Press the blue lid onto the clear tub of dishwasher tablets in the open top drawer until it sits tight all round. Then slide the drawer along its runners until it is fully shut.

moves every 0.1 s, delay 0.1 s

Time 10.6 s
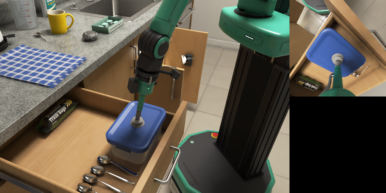C535 R497638402483598494537501407000e549512440

hold
R500507500
R499505499
R499504497
R498505496
R497506495
R497507494
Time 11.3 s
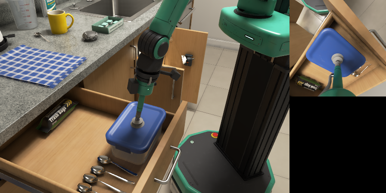C535 R496638402483598494536500407000e549512439

R497506496
R497505497
hold
hold
hold
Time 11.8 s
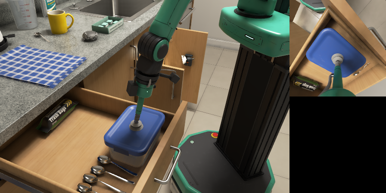C535 R496639400481598491536498407000e549514439

R499510500
R499514500
R500518501
R499521501
R500521501
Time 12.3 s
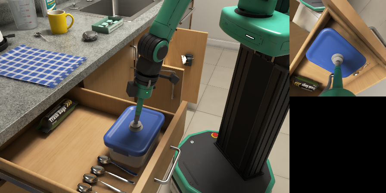C535 R495640399481598490536498407000e548515439

R500521501502500500500
hold
hold
R500511501
R500502501
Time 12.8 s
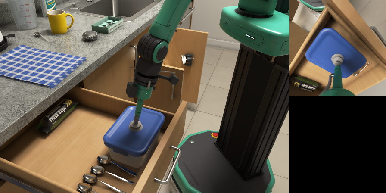C535 R495640399481598490536498407000e548516439

R501492501
R501484501
R500484500
hold
R499499501
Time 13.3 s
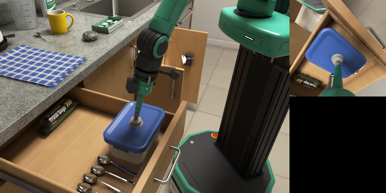C535 R496636399482598493536500407000e550512439

hold
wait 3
R498500500
R498500500499500501500
hold
hold
